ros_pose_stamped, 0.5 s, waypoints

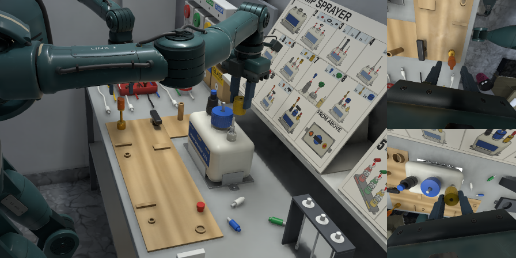R 590 -90 220, 0 0 -100, 40 -92 0, 32. L 356 212 133, 0 1 -100, -99 12 0, 46. Base. Camera 120 -933 689, 33 80 -50, 94 -35 7
right_pose: {position: {x: 0.5903, y: -0.0896, z: 0.2203}, orientation: {x: 0.979, y: 0.203, z: -0.002, w: 0.001}}
right_gripper: {position: 0.0321}
left_pose: {position: {x: 0.3555, y: 0.2123, z: 0.1327}, orientation: {x: -0.665, y: 0.747, z: 0.004, w: 0.002}}
left_gripper: {position: 0.0457}
base: {forward: 0.0000, left: 0.0000, turn_left: 0.000}

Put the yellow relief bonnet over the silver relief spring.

right_pose: {position: {x: 0.5847, y: -0.0920, z: 0.2188}, orientation: {x: 0.979, y: 0.202, z: -0.002, w: 0.001}}
right_gripper: {position: 0.0231}
left_pose: {position: {x: 0.3557, y: 0.2121, z: 0.1329}, orientation: {x: -0.664, y: 0.748, z: 0.005, w: 0.002}}
